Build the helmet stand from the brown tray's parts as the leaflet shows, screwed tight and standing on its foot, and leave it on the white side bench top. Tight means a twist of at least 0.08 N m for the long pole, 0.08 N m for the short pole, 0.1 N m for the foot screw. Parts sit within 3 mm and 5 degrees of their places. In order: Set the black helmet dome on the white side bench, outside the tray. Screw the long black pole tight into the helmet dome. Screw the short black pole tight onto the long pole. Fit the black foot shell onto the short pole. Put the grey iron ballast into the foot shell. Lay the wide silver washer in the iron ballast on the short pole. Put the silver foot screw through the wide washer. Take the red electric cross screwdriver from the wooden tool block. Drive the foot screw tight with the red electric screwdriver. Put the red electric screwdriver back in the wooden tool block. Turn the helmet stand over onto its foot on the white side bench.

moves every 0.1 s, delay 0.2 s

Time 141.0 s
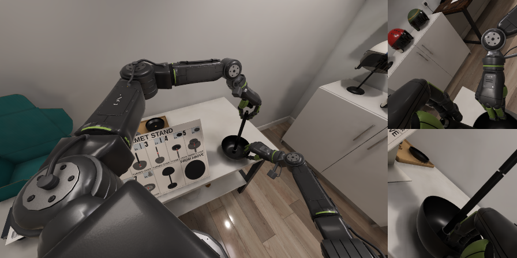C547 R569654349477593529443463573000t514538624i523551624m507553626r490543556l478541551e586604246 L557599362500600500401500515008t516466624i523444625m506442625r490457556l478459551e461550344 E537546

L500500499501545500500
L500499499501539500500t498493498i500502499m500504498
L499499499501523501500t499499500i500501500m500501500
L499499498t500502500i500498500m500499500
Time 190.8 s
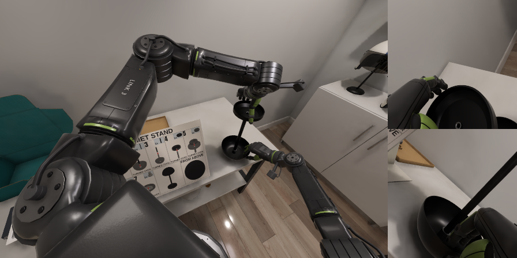C547 R569655349477593529443463573000t514538624i523550624m506552626r490543556l478541551e586604246 L558591363502600502487502401096t515527614i522380615m504380617r487379613l472386595e476533339 E537546

L480482499496496499500
L465492501493493498500
L453502502491490497500e459504505
Rt502511496i498492496m500495497 L446508502490488497500e453506503
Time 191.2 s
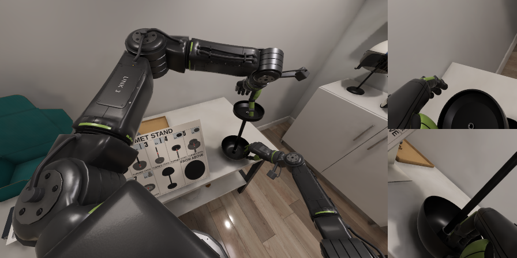C547 R569655349477593529443463573000t514538624i523550625m506552626r490543556l478541551e586604246 L554583363503600500490500400096t515527614i522380615m504380617r487379613l472386595e472530339 E537546

L444508502489488497500
L444508502489489497500
L445508503490489497500
L446509504491489498500
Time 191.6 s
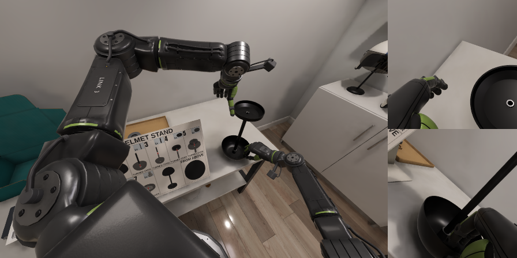C547 R569655349477593529443463573000t514538624i523550624m506552625r490543556l478541551e586604246 L532585364509599487506486401096t515527614i522380615m504380617r487379613l472386595e452532341 E537546

L447509504492490498500
L447510505494490497500e456514484
L446511507496490497500e456513480
L446511509497491498500
